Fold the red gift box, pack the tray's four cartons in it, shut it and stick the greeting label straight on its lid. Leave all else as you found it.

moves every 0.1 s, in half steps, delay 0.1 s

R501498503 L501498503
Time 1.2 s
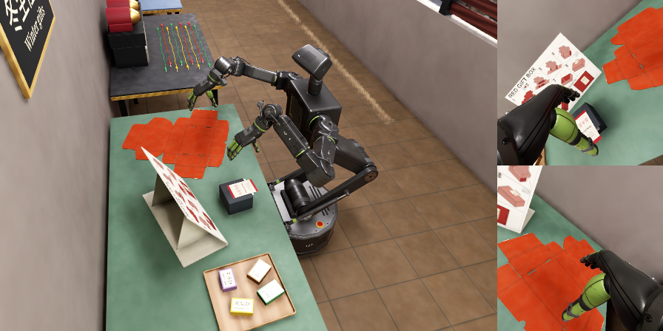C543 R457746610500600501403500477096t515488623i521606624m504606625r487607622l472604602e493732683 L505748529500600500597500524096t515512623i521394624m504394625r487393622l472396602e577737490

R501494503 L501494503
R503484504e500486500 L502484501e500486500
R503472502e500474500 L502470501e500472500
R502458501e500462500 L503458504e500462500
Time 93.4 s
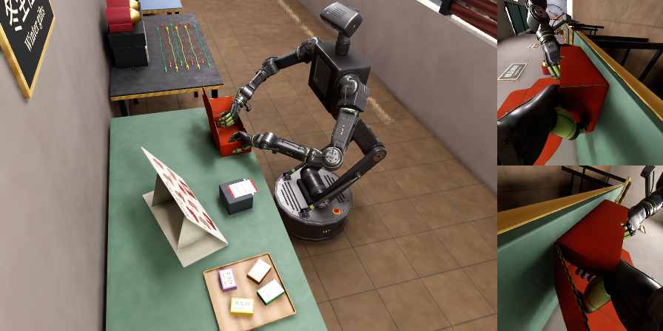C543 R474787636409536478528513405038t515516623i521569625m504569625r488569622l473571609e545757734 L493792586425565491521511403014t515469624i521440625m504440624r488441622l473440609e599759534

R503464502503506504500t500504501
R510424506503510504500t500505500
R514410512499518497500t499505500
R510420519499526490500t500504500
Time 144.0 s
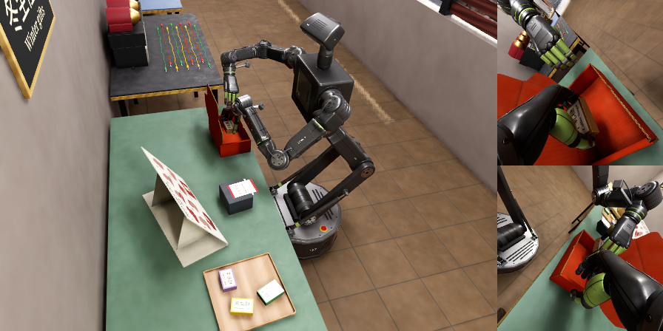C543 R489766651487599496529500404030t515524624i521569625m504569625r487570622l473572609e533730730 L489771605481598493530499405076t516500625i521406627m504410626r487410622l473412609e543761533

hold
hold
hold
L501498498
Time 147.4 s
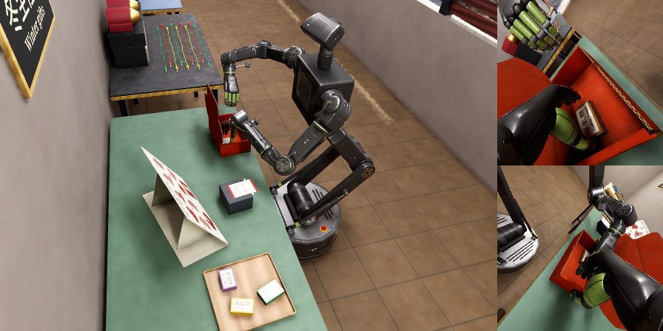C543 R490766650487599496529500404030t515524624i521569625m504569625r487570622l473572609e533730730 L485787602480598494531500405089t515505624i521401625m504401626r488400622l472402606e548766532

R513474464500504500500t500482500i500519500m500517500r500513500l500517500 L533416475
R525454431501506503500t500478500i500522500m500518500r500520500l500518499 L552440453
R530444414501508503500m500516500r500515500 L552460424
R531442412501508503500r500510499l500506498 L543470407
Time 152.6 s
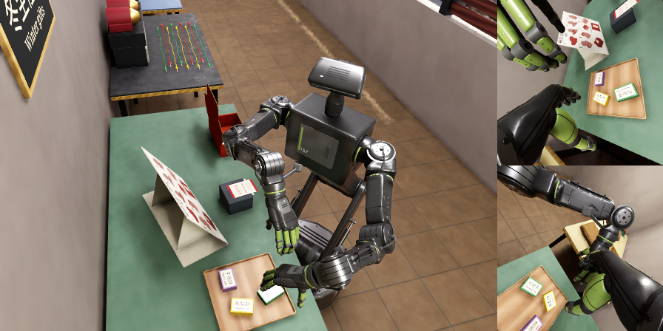C543 R533716400483598488558501419078t515500624i521593625m504593626r487594622l472594607e498699488 L537743370488598484582501443089t515505625i521401625m504401626r488400622l472402606e607726409

hold
hold
hold
hold
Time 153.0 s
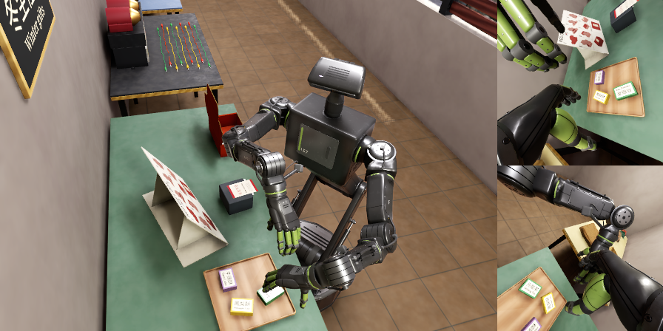C543 R532716401483598488558500418078t515500624i521593625m504593626r487594622l472594607e499699488 L536743371488598483582500442089t515505625i521401625m504401626r488400622l472402606e607726409

hold
hold
hold
hold
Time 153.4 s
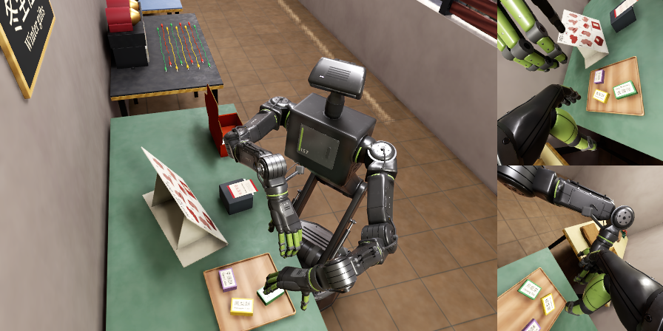C543 R533716400483598488558500419078t515500624i521593625m504593626r487594622l472594607e499699488 L537743370488598484582500443089t515505625i521401625m504401626r488400622l472402606e607726409

R500502509
R500528528e469510519
R501558551e444530535
R500570564e437542543
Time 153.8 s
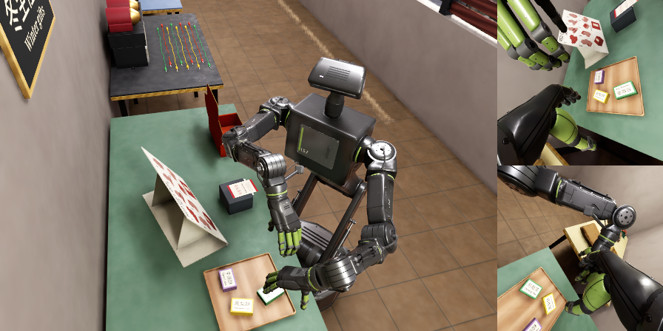C543 R533719402483598488558500419078t515500624i521593625m504593626r487594622l472594607e496700489 L537743370488598483582500443089t515505625i521401625m504401626r488400622l472402606e607726409

R503572568e444548542
R503574564500502500500e454552536
R504578558e463552537
R502584538
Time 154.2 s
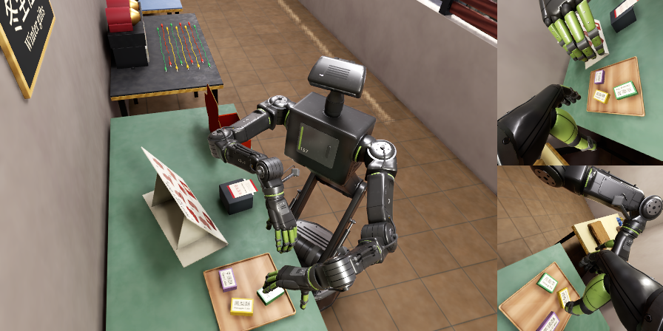C543 R533735416483598488558500418078t515500624i521593625m504593626r487594622l472594607e484710498 L536743370488598483582500443089t515505625i521401625m504401626r488400622l472402606e607726409

R499588513
R498588483500500500500
R498582460
R498576446
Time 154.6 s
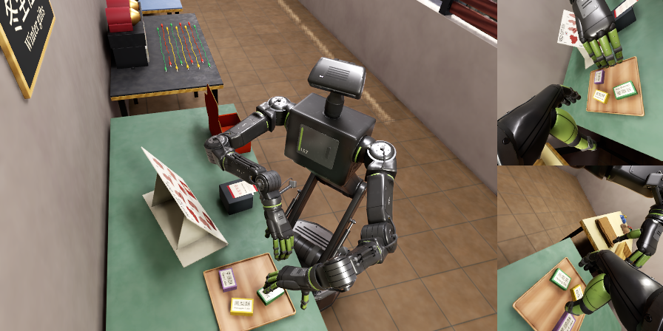C543 R533756417483598488557500418078t515500624i521593625m504593626r487594622l472594607e483723501 L537743370488598483582500443089t515505625i521401625m504401626r488400622l472402606e607726409

R496576442
R496574442
R495568447
R498542467
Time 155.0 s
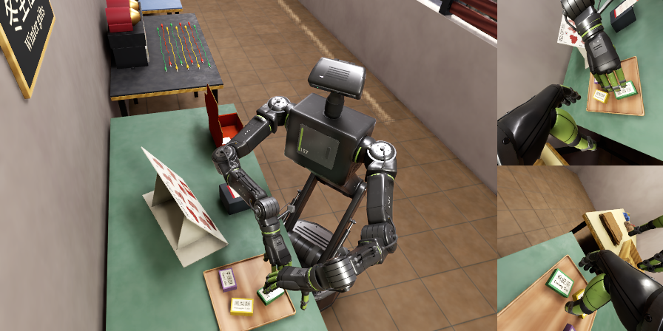C543 R533770406483598489557500418078t515500624i521593625m504593626r487594622l472594607e489729496 L537743370488598483582500443089t515505625i521401625m504401626r488400622l472402606e607726409

hold
hold
hold
hold
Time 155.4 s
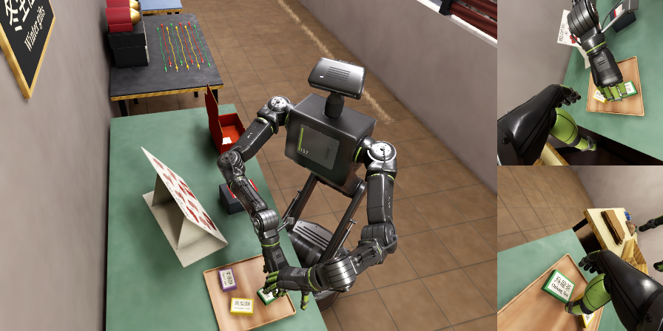C543 R532776401483598488557500418078t515500624i521593625m504593626r487594622l472594607e492732494 L537743370488598483582500443089t515505625i521401625m504401626r488400622l472402606e607726409

R499498502
R500516500
R500550500
R502568501e513528501
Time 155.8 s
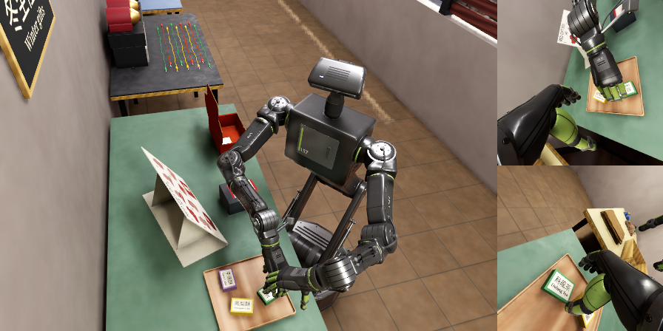C543 R532779401483598488557500418078t515500624i521593625m504593626r487594622l472594607e494734494 L537743370488598483582500443089t515505625i521401625m504401626r488400622l472402606e607726409

R501562503
R501548503499500502500
R498544503
R500534504
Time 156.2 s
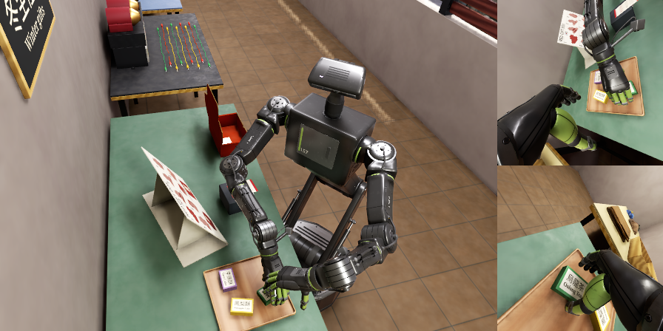C543 R532791401483598488557500418078t515500624i521593625m504593626r487594622l472594607e495738494 L537743370488598483582500443089t515505625i521401625m504401626r488400622l472402606e607726409

R498516503
hold
hold
Rt500506500i500494500m500495500r500496500l500496502
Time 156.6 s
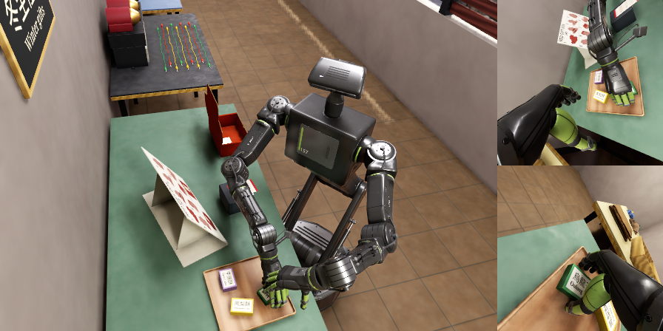C543 R532795401483598487557499418077t515500624i521593625m504593626r487594622l472594607e496740495 L537743370488598483582500443089t515505625i521401625m504401626r488400622l472402606e607726409

hold
Rt500506500i500494500m500495500r500496500l500496501
Rt500505500i500493500m500495499r500495500l500494501
Rt500505501i500493501m500495500l500494500
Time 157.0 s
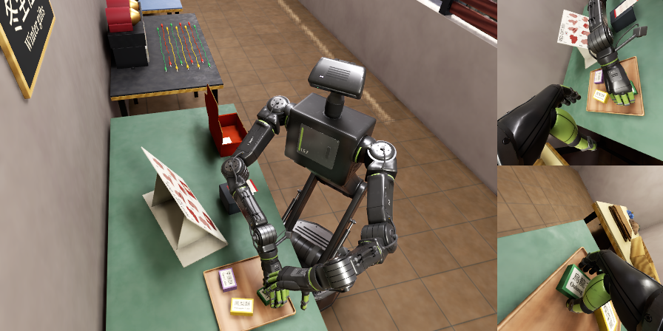C543 R533795400483598487557499418067t515507624i521590625m504587625r487589622l472589609e496740495 L537743370488598483582500443089t515505625i521401625m504401626r488400622l472402606e607726409

Rt500505500i500493501m500495500r500495500l500495500
Rt500504500m500495500r500495500l500496500
Rt500503500m500495500r500495500l500495500
Rt500504500m500495500r500495500l500495500
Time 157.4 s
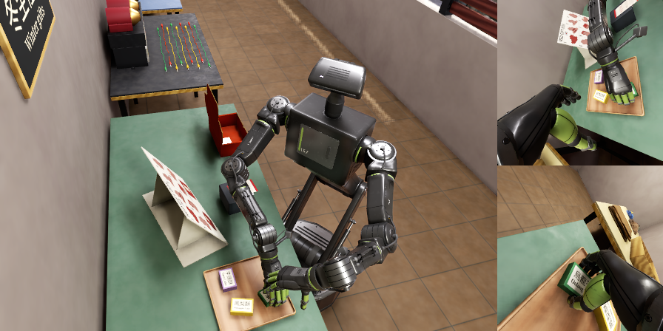C543 R533795400483598487557499418057t515512624i520587625m504581625r487583622l473582609e496740495 L537743370488598483582500443089t515505625i521401625m504401626r488400622l472402606e607726409

Rt500499500m500501500r500495500l500495500
Rm500501500r500495500l500495500
Ri501500500m500499500r500499500l500499500
Rt500505500i500498500m500498500l500504500
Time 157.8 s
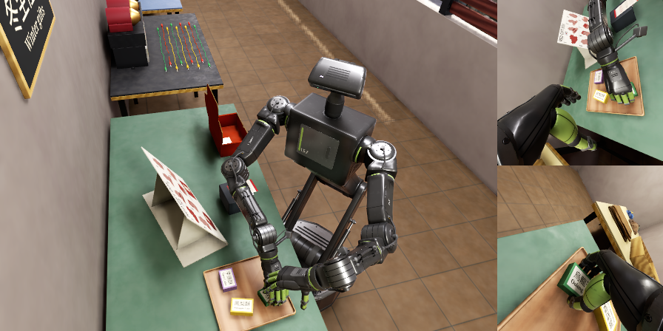C543 R533795400483598487557499418058t515511625i521587625m504580625r487577622l473575609e496740495 L537743370488598483582500443089t515505625i521401625m504401626r488400622l472402606e607726409

Rt500510499i500495500m500497499
Rt500513499i500493500m500497499r500499500
Rt500510499m500496499r500497499
Rt499510499i500492500m500493499l500499500
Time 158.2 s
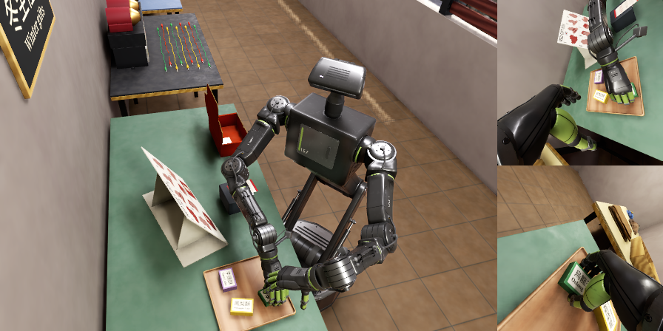C543 R533795400483598487557499418053t516516624i520586625m504580625r487579622l473580609e496741495 L537743370488598483582500443089t515505625i521401625m504401626r488400622l472402606e607726409

Rm501492499
Rt499510499l500498500
Ri501496500r501497500
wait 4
R499460506
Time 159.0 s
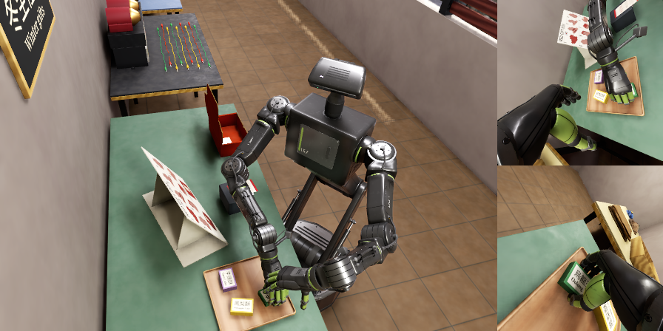C543 R533795400483598487557499418051t516515624i521583625m504580625r488578622l473578609e496740495 L537743370488598483582500443089t515505625i521401625m504401626r488400622l472402606e607726409

R497416505t498510499
R492390507
R484396516
R468404528e462450515
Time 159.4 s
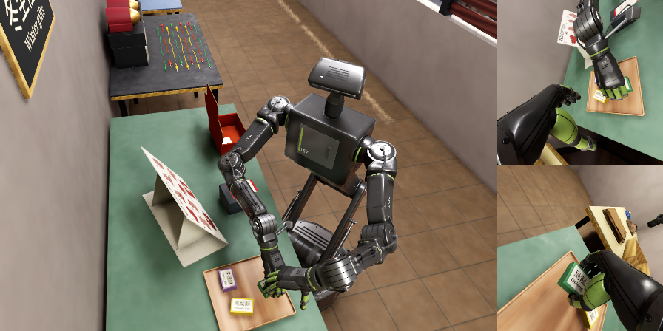C543 R531779402482598488557500418051t516515625i521581625m504579625r488578622l473578609e493734495 L537743370488598483582500443089t515505625i521401625m504401626r488400622l472402606e607726409

R454416541t498511498i500499500m500493499 L497502505500498500500t500504500i500496500m500496500r500496500l500496498
R442426550501502498500 L476522518500488500500
R437432554 L453546531500476500500
R435434555 L442560538500470500500
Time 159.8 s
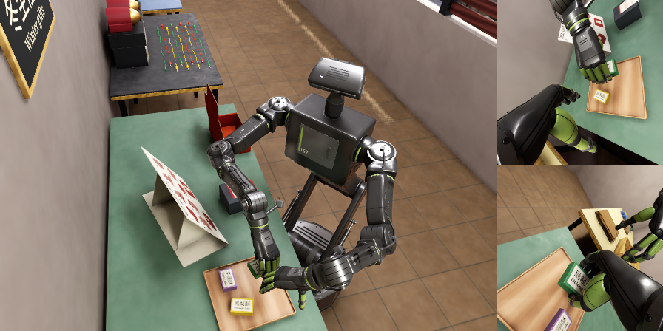C543 R519760411483598488557500418051t516515624i521582625m504579626r488578622l473578609e480724503 L532748373490598483587500450096t515509624i521397625m504397626r488397622l472398604e606731410

R436434556 L442560538500470500500
R437434554 L443558537499470502500
R437434554 L443558537499470502500
R437434554e468466549 L443558537500470500500
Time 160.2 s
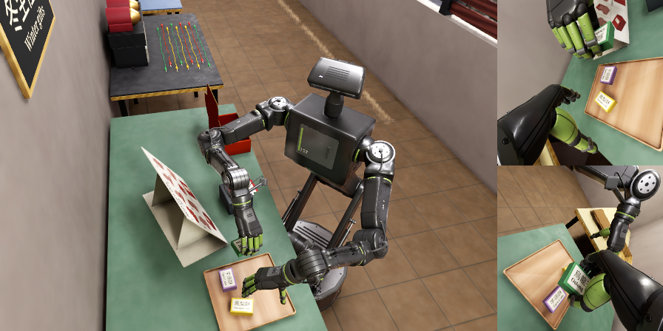C543 R505746423482598488557500418051t516515624i521582625m504579626r488578622l473578609e471719515 L519762380494598481596500471096t515509624i521397625m504397626r488396622l472398604e604741414

R437436554501498498500 L443556537500472500500
R436436556 L445558536500472500500
R436434556 L447554532497472501500
R437436554 L468532521497482501500
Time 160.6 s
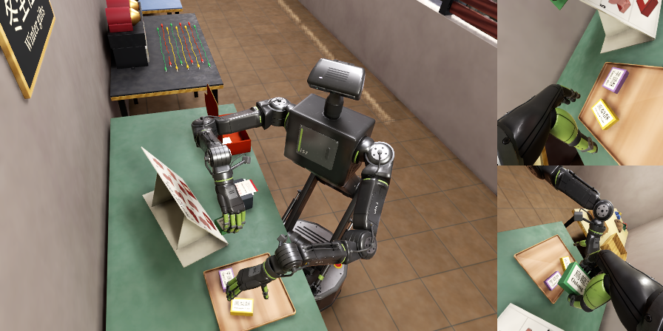C543 R491733434483598488557500418051t516515624i521582625m504579626r488578622l473578609e466713526 L507774387499598479600500492096t515509624i521397625m504397626r488396622l472398604e598748420

R438434552 L490510510
R440436553
R445438549e491474536
R466460531e495482520
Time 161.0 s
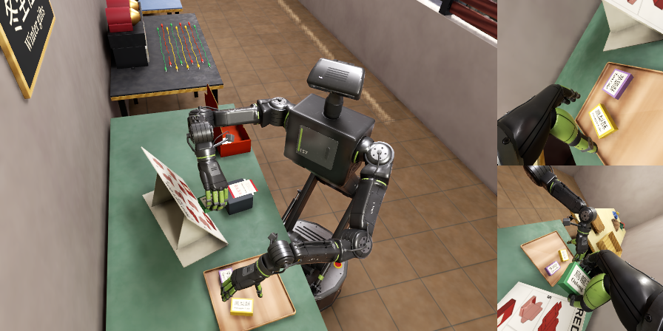C543 R478720445483598488557500418051t516515624i521582625m504579626r488578622l473578609e463708534 L506776388499598479600500495096t515509624i521397625m504397626r488396622l472398604e597749421

R489484512e499492506
hold
hold
hold
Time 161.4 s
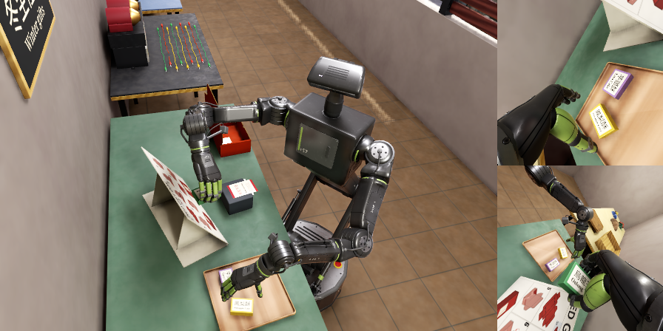C543 R476718447483598488557500418051t516515624i521582625m504579626r488578622l473578609e463706535 L506776388499598479600500495096t515509624i521397625m504397626r488396622l472398604e597748421

hold
hold
R506498501
hold
hold
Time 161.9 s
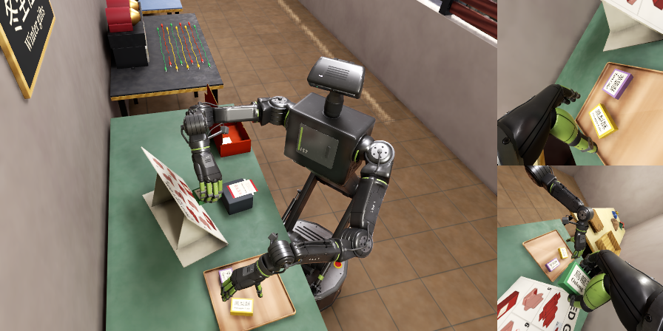C543 R476718447483598488557500418051t516515624i521582625m504579626r488578622l473578609e463707535 L506776388499598479600500495096t515509624i521397625m504397626r488396622l472398604e597748421

hold
R502496501 L500534504
L499568506502500501500
L501574507
L501556503
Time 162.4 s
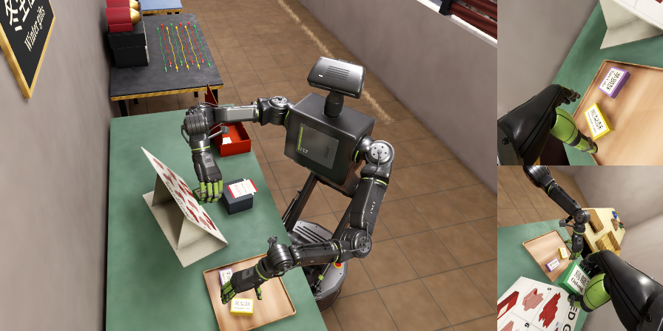C543 R476718447483598488557500418051t516515624i521582625m504579626r488578622l473578609e463706535 L506783389499598479600500495096t515509624i521397625m504397626r488396622l472398604e597751422

L501550503
L502544501
L503526502
hold
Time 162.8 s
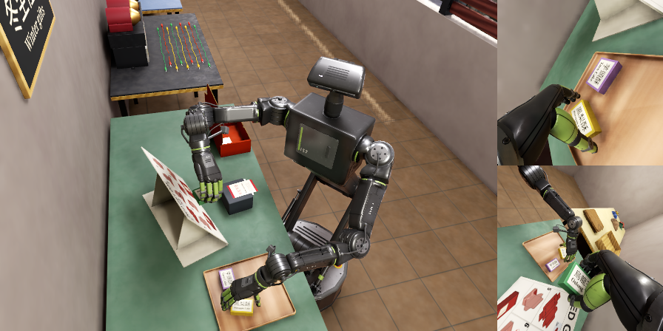C543 R476718447483598488557500418051t516515624i521582625m504579626r488578622l473578609e463706535 L505796389499598480600500495096t515509624i521397625m504397626r488396622l472398604e598756425

L502498501
Lt500493500i500504500m500504499r500504500l500504502
hold
Lt500494500i500504500m500505500r500504500
